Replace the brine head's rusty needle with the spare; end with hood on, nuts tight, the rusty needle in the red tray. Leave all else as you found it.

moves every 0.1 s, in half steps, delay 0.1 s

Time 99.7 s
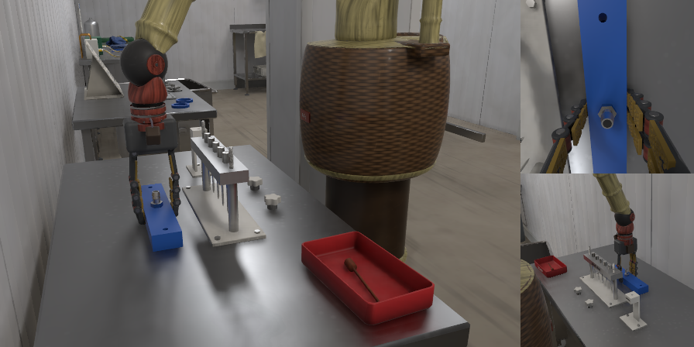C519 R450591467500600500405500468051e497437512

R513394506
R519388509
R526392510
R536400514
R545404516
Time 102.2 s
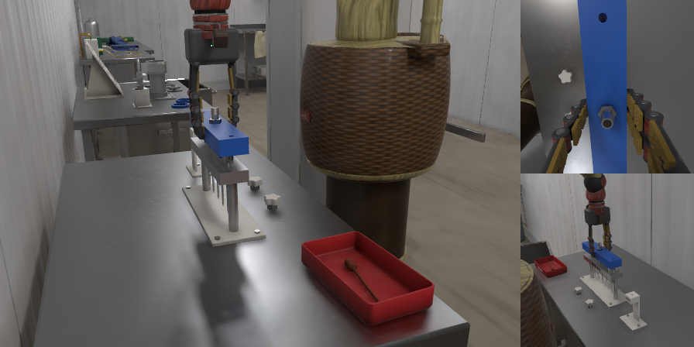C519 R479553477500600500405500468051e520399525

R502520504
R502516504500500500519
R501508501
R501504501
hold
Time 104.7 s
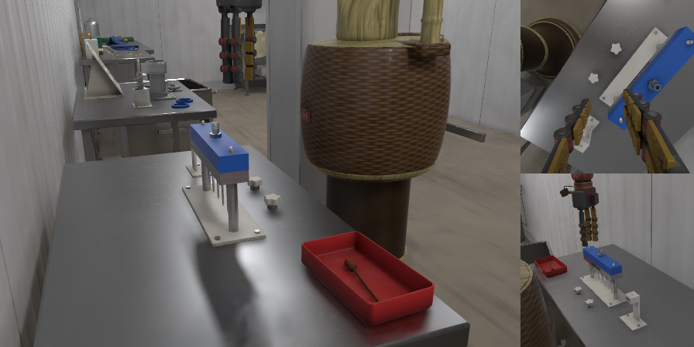C519 R492533500500600500457500410048e537379547

R519588533500394500500
R516588527500394500500
R511590523499394501500
R510592519499394501500
R508590515499396501500
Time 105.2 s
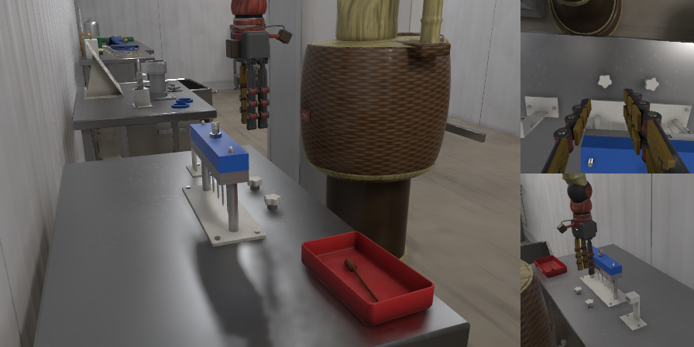C519 R496558507500600500551500414048e527390538

R505584510499404501500
R505574507499416501500
R504550504500440500500
R503526503500464500500
R500514503499476501500
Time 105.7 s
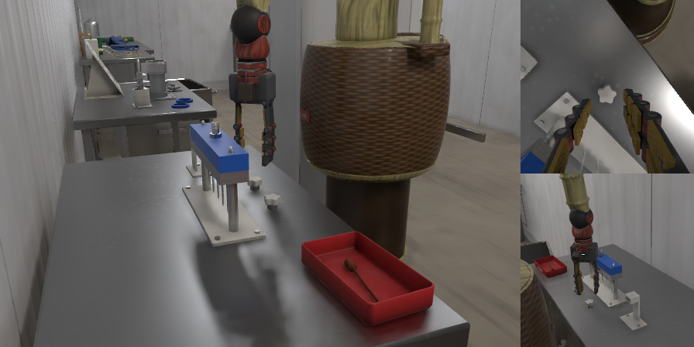C519 R497577509501600500594499467048e517406529

R502514504499480501500
R500508503
R501502501500496500500
hold
hold
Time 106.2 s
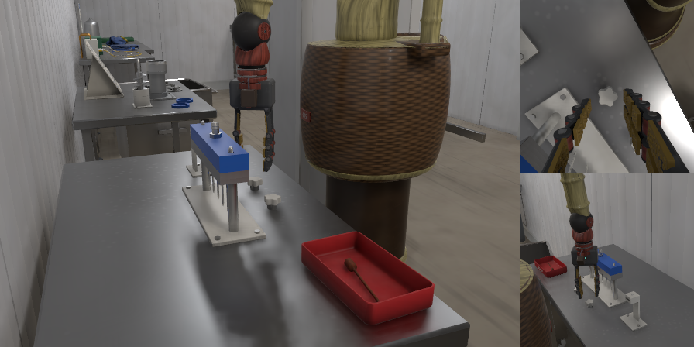C519 R497580509500600500598500481048e515409528

R502520504
R502542504500500500474
R501552501
R500544500499500501500
R503526503
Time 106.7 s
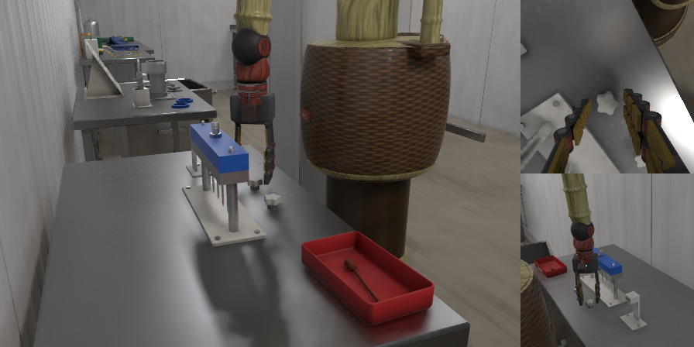C519 R497589509501600501598500481048e512416525

hold
hold
hold
hold
hold
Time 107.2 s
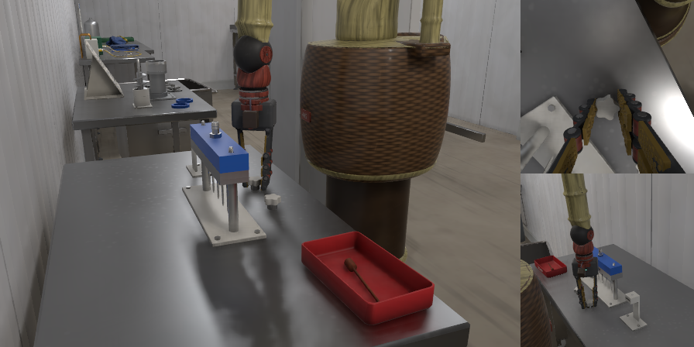C519 R497591509500600500598500481031e511419523

R499470501500482500500
R500438503500462500500
R499410501500436500500
R497400503500414500500
R492394500500402500500
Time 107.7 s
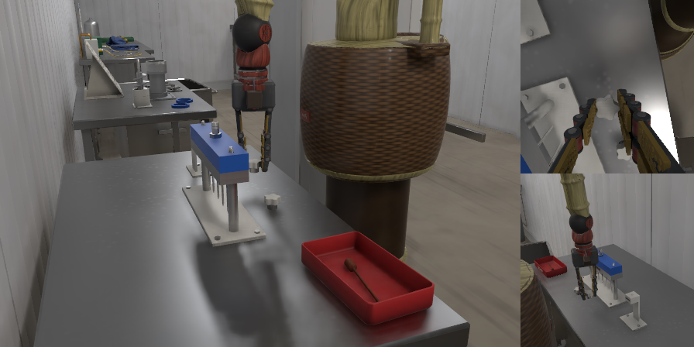C519 R496578509500600500599500516031e515409528

R484394499501400499500
R474396496501400499500
R464400495501400499500
R450410493500398500500
R434422489500398500500
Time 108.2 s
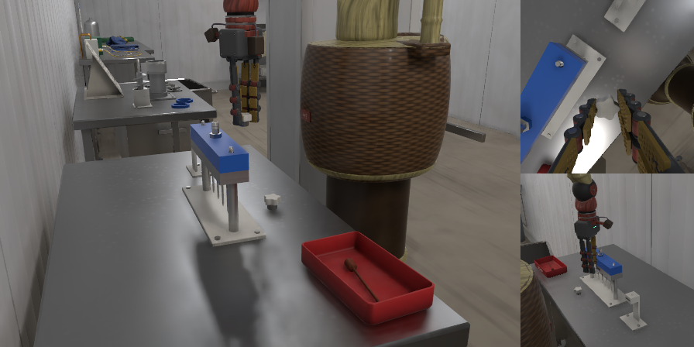C519 R490552508500600500547500588031e525390540

R418454486501402501500
R414486485501408501500
R433514488500426500500
R460524494499450501500
R486518501500474503500
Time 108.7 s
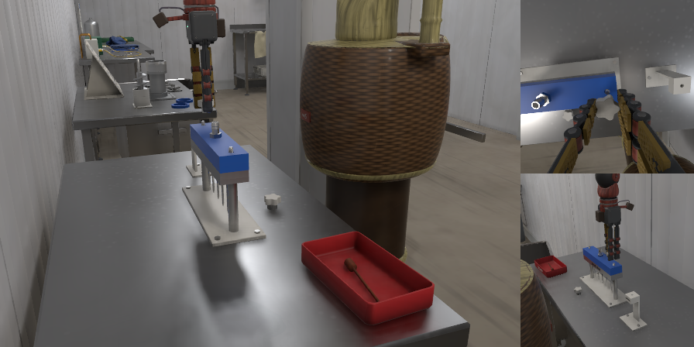C519 R471546503502600501470500595031e519390542

hold
hold
hold
R499502501
R496506502
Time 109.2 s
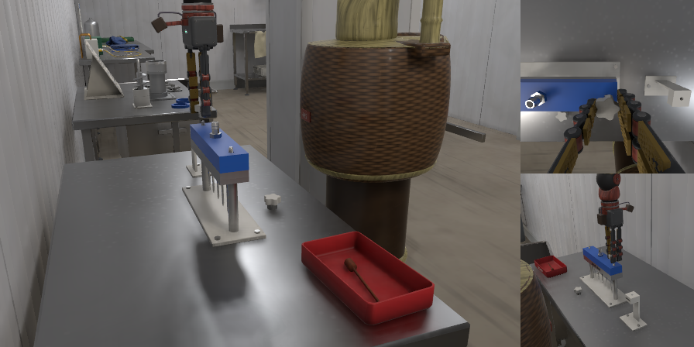C519 R470548503500600501463499593031e518392541

R499510501
R503508503
R504506504
R503504503
R500502503
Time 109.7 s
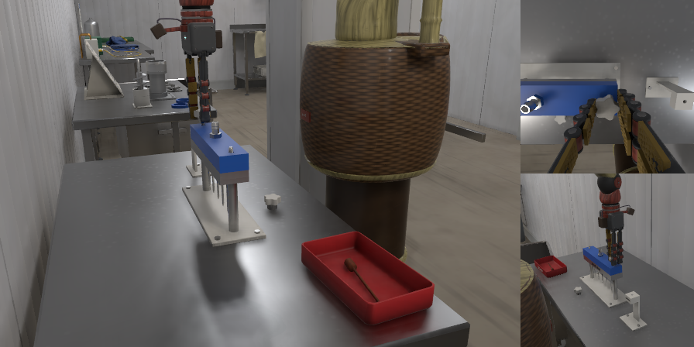C519 R469551503500600501464499593031e516394540

hold
Re485498492
hold
hold
R501500501499546501500
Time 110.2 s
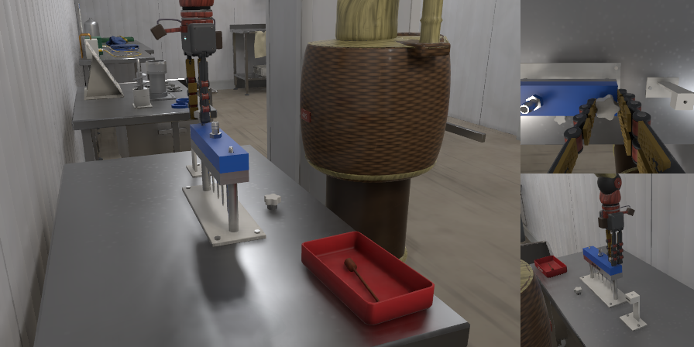C519 R469551503500600501463500593031e515394539

R501500501499592501500
R501500501500614500500
R500500503500616500500
R500500503499616501500
R500500503499614501500
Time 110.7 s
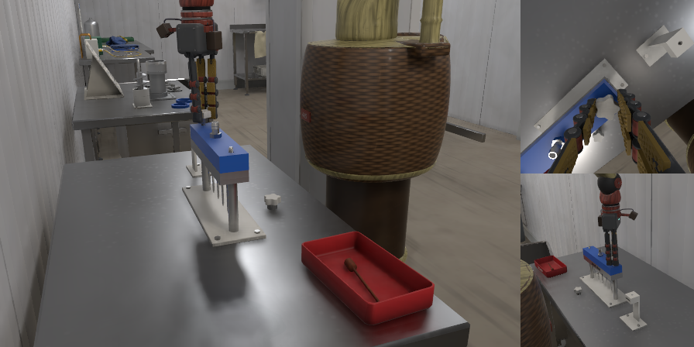C519 R470551503500600500546500589031e515394539

R500500503499614501500
R500500503499616501500
R499500501499616501500
R499500501499616501500
R499500501499616501500
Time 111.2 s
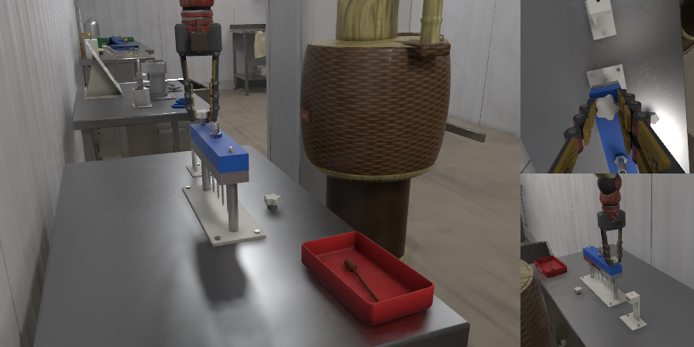C519 R470551503500600500600500505031e515394540

R499500501499614501500
R499500501499614501500
R500500503500616500500
R500500503500616500500
R500500503501616501500
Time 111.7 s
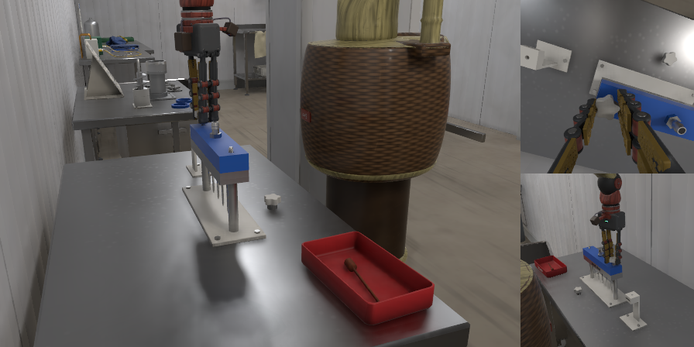C519 R470551503501600500563499422031e515394540

R500500503501614501500
R500500503500614500500
R500500503500616500500
R500500503501616501500
R500500503500616500500
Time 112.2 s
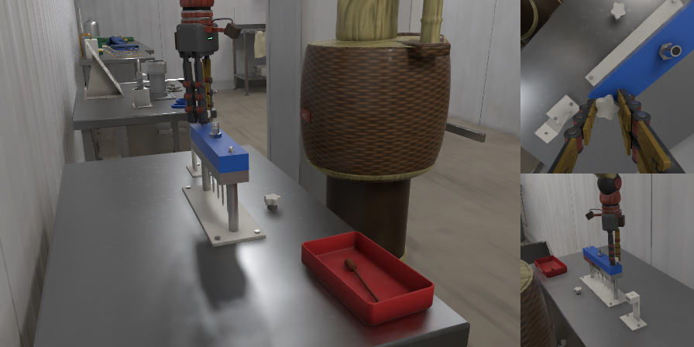C519 R470551503500600500455500411031e516394540

R500500503500616500500
R500500503500614500500
R500500503500614500500
R500500503500616500500
R500500503500608500511
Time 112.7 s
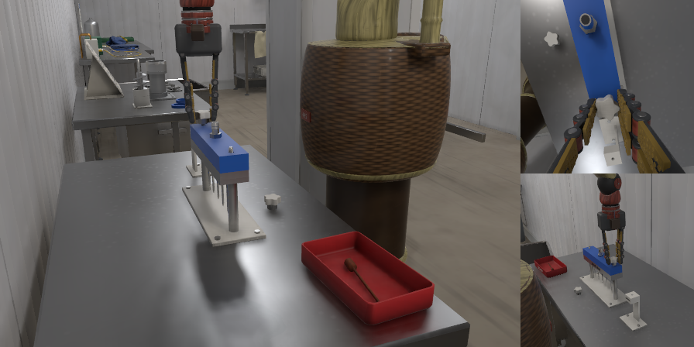C519 R469551503500600500401500484031e516394540

R500500503500568500500
R500500503500526500500
R500500503500506500500
hold
hold
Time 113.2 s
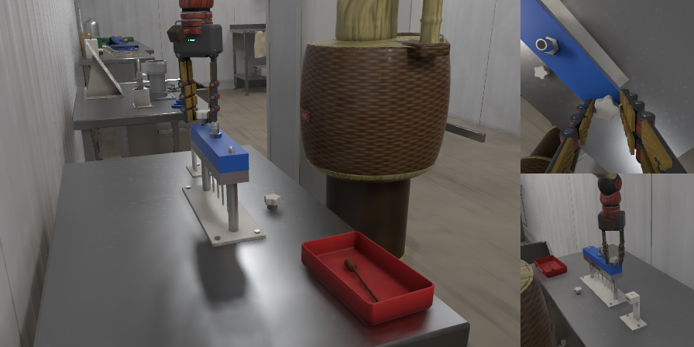C519 R469552503500600500406500535041e515395539

R504496504500492500500
R503496503500454500500
R501496501500412500500
R501496501500390500500
R502496504500386500500
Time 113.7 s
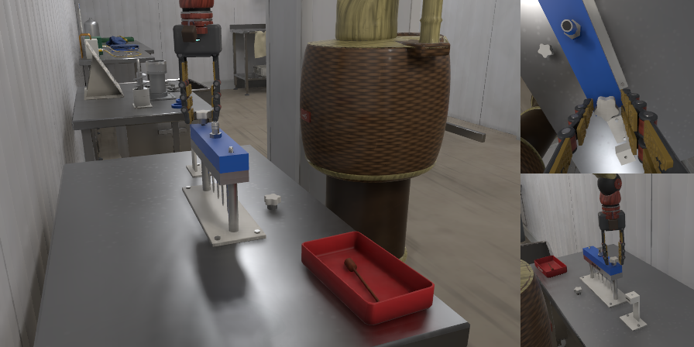C519 R469552503500600500400500503042e516394539

R502496504500386500500
R502496504500388500500
R501496501500388500500
R501496501500386500500
R500496503500386500500
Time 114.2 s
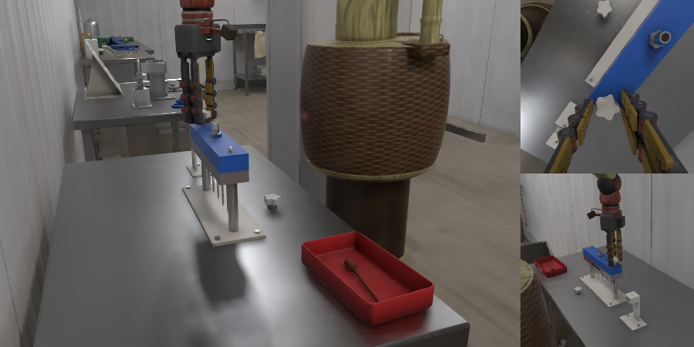C519 R469552503500600500456500410042e516394540

R500496503500386500500
R500496503500386500500
R503496503500386500500
R503496503500388500500
R501496501500388500500
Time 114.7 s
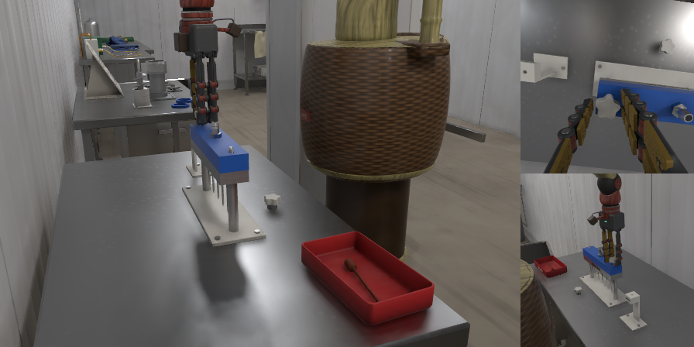C519 R469551503500600500556500417042e516394540

R500496503500386500500
R500498503500386500500
R502498504500386500500
R503496503500386500500
R503496503500386500500
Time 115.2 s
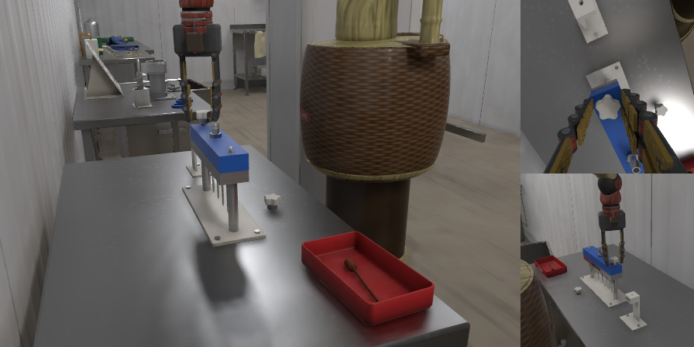C519 R469552503500600500600500497042e516394540

R501496501500386500500
R501496501500388500500
R500496503500388500500
R502496504500386500500
R502496504500394500500
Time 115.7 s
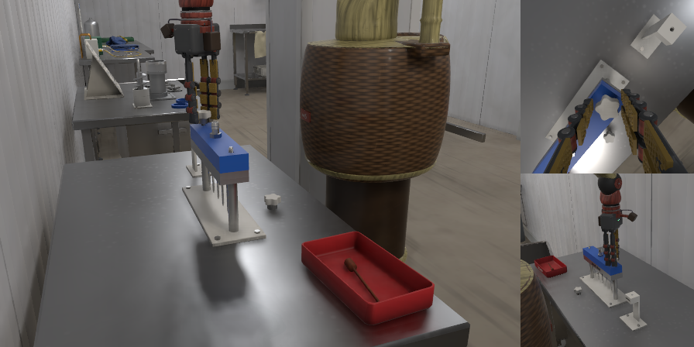C519 R469551503500600500544499590042e516394540

R503496503499432501500
hold
hold
R500496503500500500486
hold
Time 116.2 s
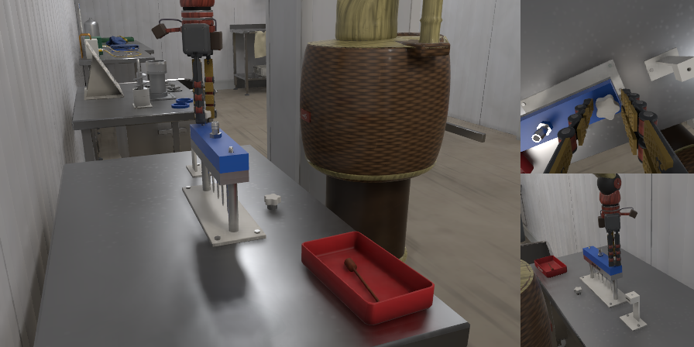C519 R470551503500600500504500600042e516394540

hold
hold
hold
hold
hold
hold
